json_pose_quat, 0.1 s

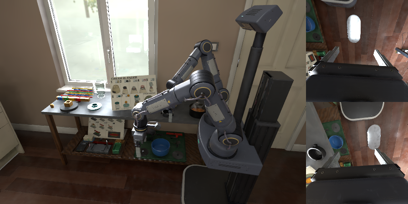R 369 -78 155, 0 0 -100, 0 100 0, 110. L 493 265 159, 0 0 -100, 0 100 0, 110. Base. Camera 300 935 811, 17 -86 -48, -98 -19 0
{"right": {"position": [0.369, -0.078, 0.155], "rotation": [0.001, 0.000, -1.000, 0.000], "gripper": 0.110}, "left": {"position": [0.493, 0.265, 0.159], "rotation": [0.001, 0.000, -1.000, 0.000], "gripper": 0.110}, "base": [0.000, 0.000, 0.000]}

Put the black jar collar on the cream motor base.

{"right": {"position": [0.370, -0.085, 0.155], "rotation": [0.000, 0.000, -1.000, 0.000]}, "left": {"rotation": [0.000, 0.000, -1.000, 0.000]}}
